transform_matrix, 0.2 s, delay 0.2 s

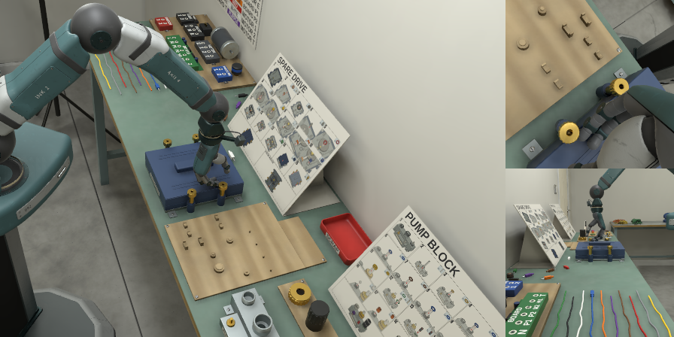R 482 349 80, 37 47 -80, -50 -62 -60, 27, tips 15 26 125, 24 67 126, 6 68 125. Base. Camera 782 -707 1109, -15 73 -67, 94 30 12
matrix: 0.780 -0.501 0.374 0.482 -0.626 -0.625 0.467 0.349 0.000 -0.599 -0.801 0.080; gripper: 0.027; thumb: 0.015 0.026 0.125; index: 0.024 0.067 0.126; middle: 0.006 0.068 0.125
base: 0.000 0.000 0.000

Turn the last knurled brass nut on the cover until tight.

matrix: 0.998 -0.045 0.034 0.475 -0.056 -0.798 0.599 0.329 0.000 -0.600 -0.800 0.082; gripper: 0.026; index: 0.023 0.067 0.126
